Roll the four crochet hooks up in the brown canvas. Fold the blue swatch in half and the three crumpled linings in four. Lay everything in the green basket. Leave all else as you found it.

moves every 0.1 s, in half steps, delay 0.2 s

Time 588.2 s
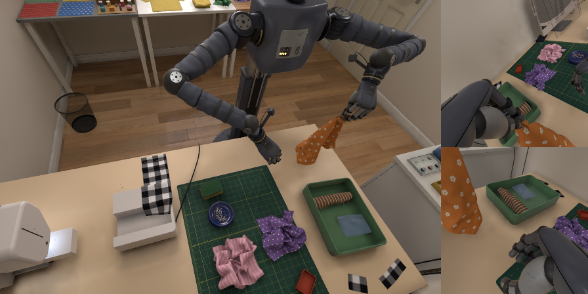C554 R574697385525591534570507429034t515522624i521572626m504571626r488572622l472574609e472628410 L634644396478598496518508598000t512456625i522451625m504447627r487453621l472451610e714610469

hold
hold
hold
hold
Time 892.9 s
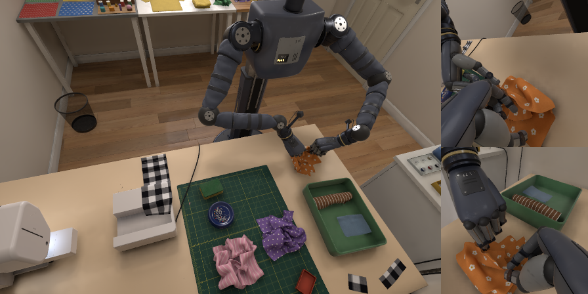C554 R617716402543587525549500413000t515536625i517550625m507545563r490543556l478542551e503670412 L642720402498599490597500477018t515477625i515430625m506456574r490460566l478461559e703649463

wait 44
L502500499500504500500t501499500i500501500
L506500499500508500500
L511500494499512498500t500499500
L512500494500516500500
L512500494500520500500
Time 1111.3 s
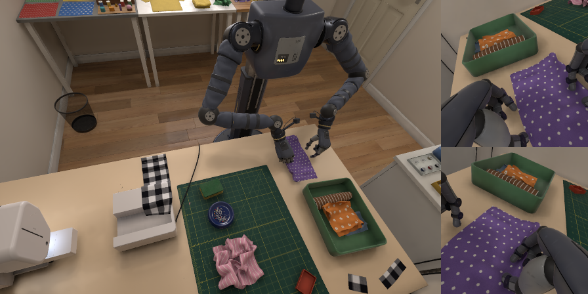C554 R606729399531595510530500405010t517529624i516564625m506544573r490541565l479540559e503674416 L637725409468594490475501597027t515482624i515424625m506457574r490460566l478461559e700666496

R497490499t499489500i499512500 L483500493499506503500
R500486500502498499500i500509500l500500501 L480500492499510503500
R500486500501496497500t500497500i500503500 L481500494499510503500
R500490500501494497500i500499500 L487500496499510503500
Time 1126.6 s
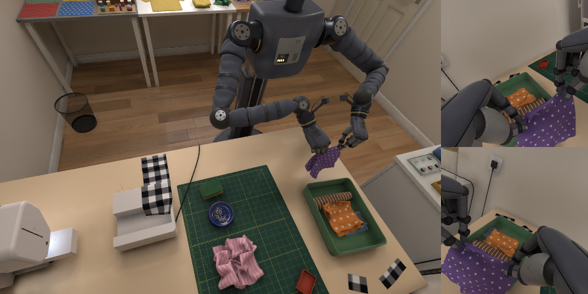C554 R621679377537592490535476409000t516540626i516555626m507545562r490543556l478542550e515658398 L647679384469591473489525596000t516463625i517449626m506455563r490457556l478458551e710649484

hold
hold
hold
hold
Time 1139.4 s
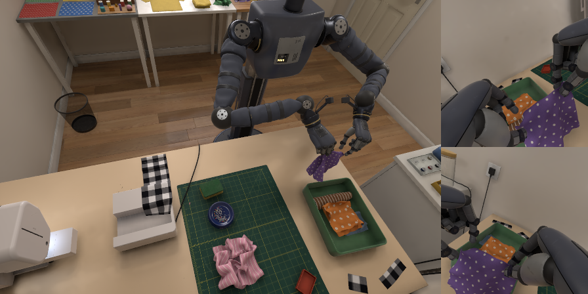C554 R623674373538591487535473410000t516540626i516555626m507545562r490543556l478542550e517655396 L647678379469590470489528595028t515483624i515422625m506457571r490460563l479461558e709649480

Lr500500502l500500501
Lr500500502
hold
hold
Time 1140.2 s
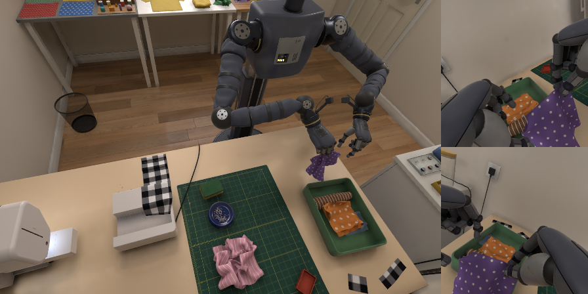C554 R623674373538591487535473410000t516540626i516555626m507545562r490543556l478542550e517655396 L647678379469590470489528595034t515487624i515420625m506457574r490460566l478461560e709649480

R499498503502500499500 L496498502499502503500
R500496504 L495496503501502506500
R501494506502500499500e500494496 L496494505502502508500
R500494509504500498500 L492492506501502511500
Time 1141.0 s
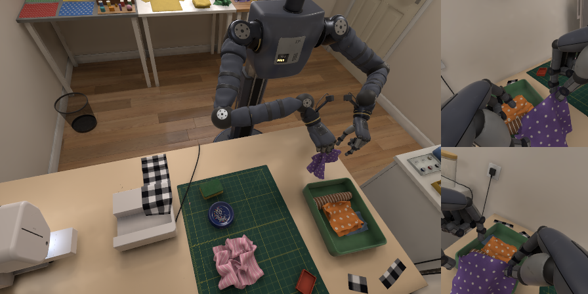C554 R623673375539591489534474410000t516540626i516555626m507545562r490543556l478542550e517655395 L644676381461587471489526596034t515487624i515420625m506457574r490460566l478461560e710649482

R501492511504500500500 L489492508500504513500
R501492511504498498500 L490492507501502511500
R501494511504498498500 L489490506501502511500
R500494509504500498500 L489490506502504512500
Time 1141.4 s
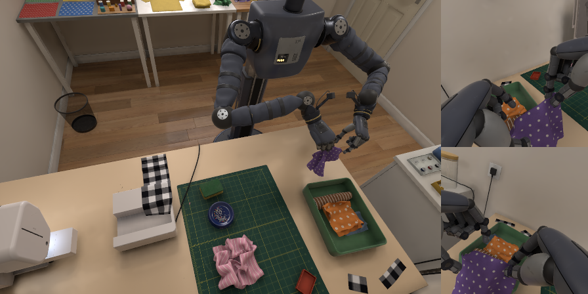C554 R624671377540591492534477409000t516540626i516555626m507545562r490543556l478542550e517655395 L642674382452583473489524596034t515487624i515420625m506457574r490460566l478461560e710648483

R500492509504500498500 L489492506502504512500
R500492509504500498500 L489492506500502513500
R500492509504500498500 L490492507500502513500
R501492511 L490492507502502512500
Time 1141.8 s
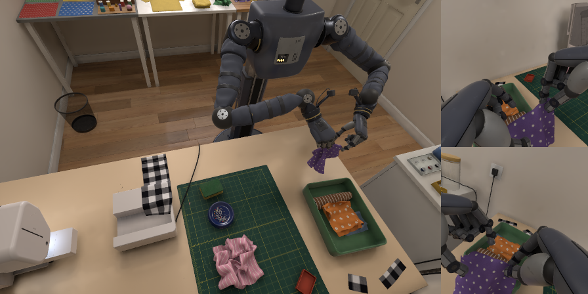C554 R624670379542591495534479409000t516540626i516555626m507545562r490543556l478542550e517655395 L639672383444579476489522597034t515487624i515420625m506457574r490460566l478461560e711647484

R501494511504498498500 L489492506502504512500
R500494509 L488492506502504512500
R499494507504500500500 L489492506502502512500
R500492509 L489492506501502511500
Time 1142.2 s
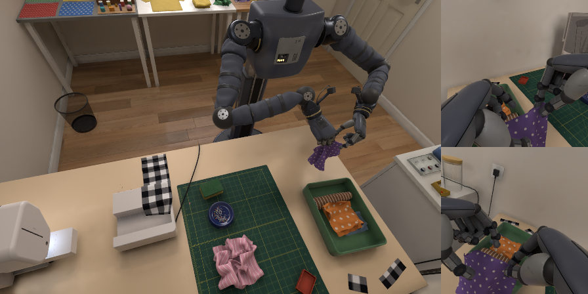C554 R624668381543590497535480408000t516540626i516555626m507545562r490543556l478542550e518655395 L637670385437574477489520597034t515487624i515420625m506457574r490460566l478461560e711647485

R501494506502500499500 L491494505500502509500
R500496504502500499500 L493496504499502507500
R500498504 L496498502500502504500
hold
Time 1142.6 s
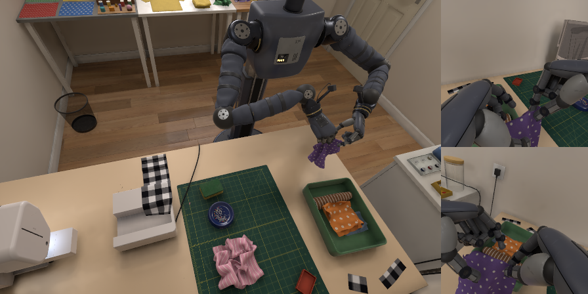C554 R624667383543590499535482408000t516540626i516555626m507545562r490543556l478542550e518655395 L634668386431569479489518598034t515487624i515420625m506457574r490460566l478461560e711647486

L500498500
hold
hold
hold
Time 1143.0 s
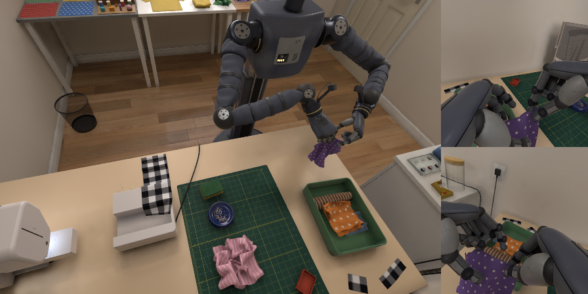C554 R624667383543590499535483408000t516540626i516555626m507545562r490543556l478542550e519655395 L634668386430568480489518598034t515487624i515420625m506457574r490460566l478461560e711647486

hold
hold
hold
hold
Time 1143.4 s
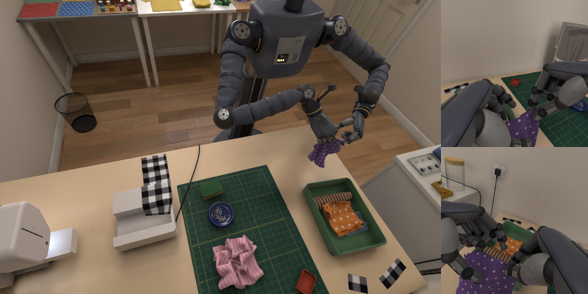C554 R624667383543590499535483408000t516540626i516555626m507545562r490543556l478542550e519655395 L634668386430568480489518598034t515487624i515420625m506457574r490460566l478461560e711647486

hold
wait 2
L498500501t500496500i500504500
L496502500500498500500t500490500i500505500
L493504499t500494500
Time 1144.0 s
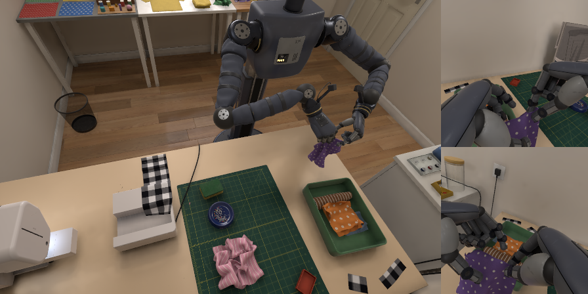C554 R624667383543590499535483408000t516540626i516555626m507545562r490543556l478542550e519655395 L634668386430568480489518598034t515487624i515420625m506457574r490460566l478461560e711647486

L490506498500498500500t500496500i500504500
L490508498t500497500i500504500
L487508498501498502500t500497500i500504500
L487508498501496502500t500501500i500501500
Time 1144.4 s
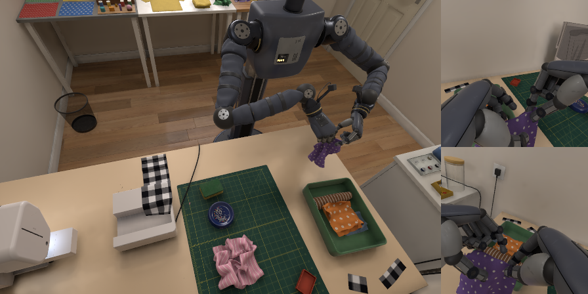C554 R624667383543590499534483408000t516540626i516555626m507545562r490543556l478542550e519655395 L633668386430568479488518598024t515480625i515425625m506457574r490460566l478461560e710648485

L490506498t500494499i500505500l501500499
L493504499t500499500i500502500l501500500
L496502500t500492499i500506499m500500499l500500499
Lt500501500i499500500m500500501l500499500
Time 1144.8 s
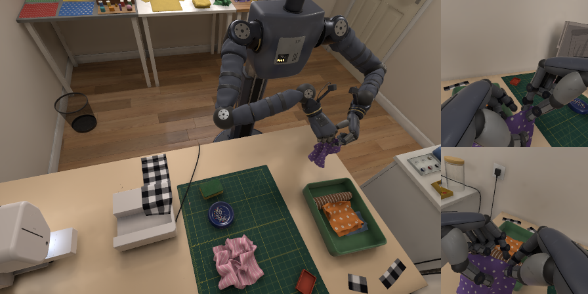C554 R624667383543590499534483408000t516540626i516555626m507545562r490543556l478542550e519655395 L630670385430567478486518597018t515476624i515429625m506457574r490460566l479461559e709652484

Lm500500501
L500500500i500498501l500500501
hold
hold
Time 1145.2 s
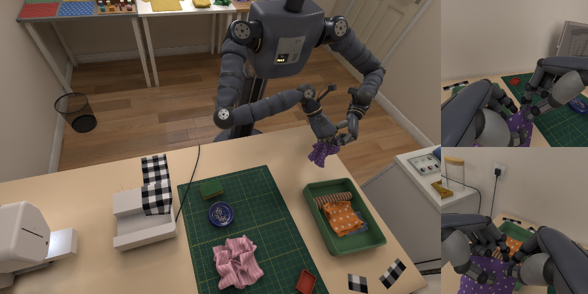C554 R624667383543590499535483408000t516540626i516555626m507545562r490543556l478542550e519655395 L630670385430567478486518597017t515476624i515430625m506457574r490460566l479461559e708652484

Lt500497500i500504500
Lt500495500i500506500
hold
Lt500496500i500506500
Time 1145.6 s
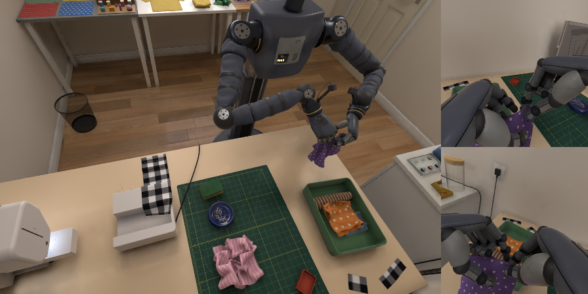C554 R624667383543590499535483408000t516540626i516555626m507545562r490543556l478542550e519655395 L630670385430568478486518597016t515475624i515431626m506457574r490460566l479461560e708652484

Lt500497500i500506500
Lt500497500i500506500
Lt500497500i501506500
Lt500496500i501506500
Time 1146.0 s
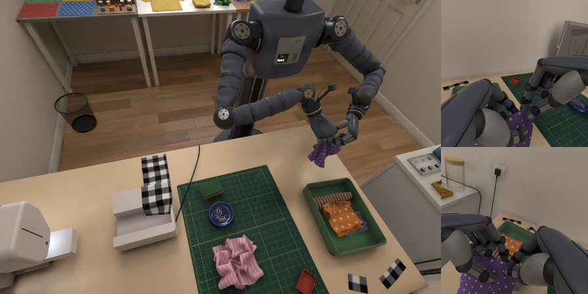C554 R624667383543590499535483408000t516540626i516555626m507545562r490543556l478542550e519655395 L630670385430568478486518597008t515471624i515437626m506457575r490460566l478461560e708652484

Li501507500
Lt500496500i501507499
Lt500496500i501509498
Lt500496500i501509498
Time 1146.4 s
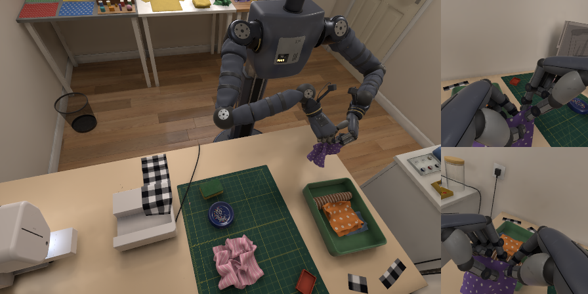C554 R624667383543590499535483408000t516540626i516555626m507545562r490543556l478542550e519655395 L630670385430568478486518597001t515466624i516443627m506457575r490460566l478461560e708652484

Rt501520493i503484494 Lt499495500i500503499
Rt501523492i503482493 Lt500495500
R499498498t501525491i504480492 Lt500493499
Rt501527490i504478491 Lt501492499
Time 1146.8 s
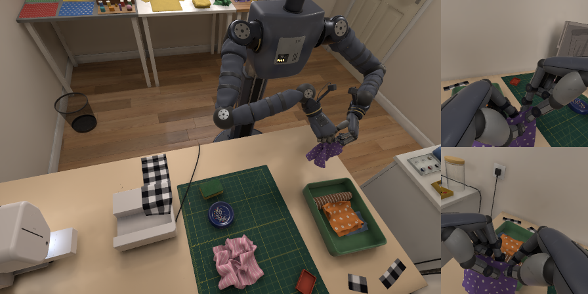C554 R624667383543590499535483408000t516540626i516554626m507545562r490543556l478542550e518655395 L630670385430568477486518597000t514464625i516446626m506457575r490460566l478461560e708652484

Rt502529488i505475489 Lt501494499i501505499
Rt502531488i505474488 Lt501489496i502512496m500500499r500500499l500500499
Lt502482493i503520492m500500497r500500497l501500497
Lt503478491i505526489
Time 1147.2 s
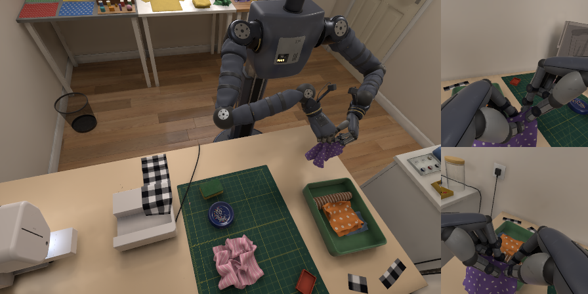C554 R624667383543590500535483408000t516540626i516554626m507545562r490543556l478542550e518655395 L630670385430568477486518597000t514462625i516445627m506457575r490460566l478461560e708652484

L496500502498500501500m500500497r500500497l501499497
L495498503498500501500m500500497r500500497l501499497
Lm500500497
Lm500500497r500500497l500500498
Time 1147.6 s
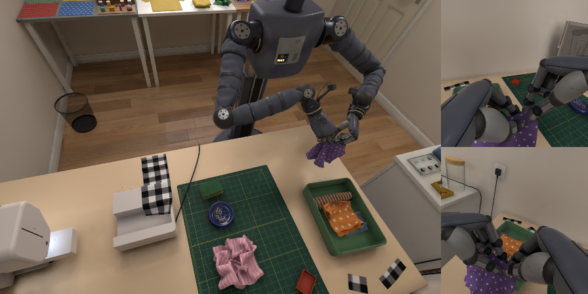C554 R624667383543590500535483408000t516541626i516554626m507545562r490543556l478542550e518654395 L630670385430567477485518597000t514459624i518445627m506457572r490460563l479461557e708652484

Lm500500497r499500497l500500498
Lm500500497l500500498
Lm500500497r500499498l500499498
Lm500500497r500499498
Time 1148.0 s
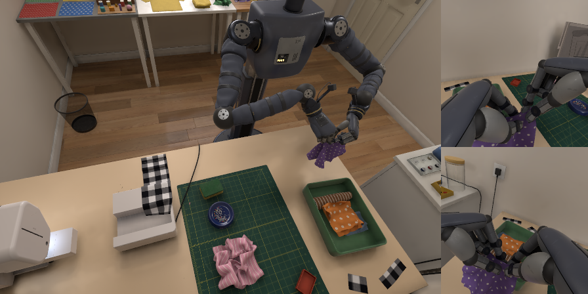C554 R624667383543590500535483408000t516541626i516554626m507545562r490543556l478542550e518655395 L630670385430567476485519597000t513459624i516445627m506457568r490460559l479460554e708652484

Ll500499499
Lm500499498r500499499l500499499
hold
Lm500499499r500498499
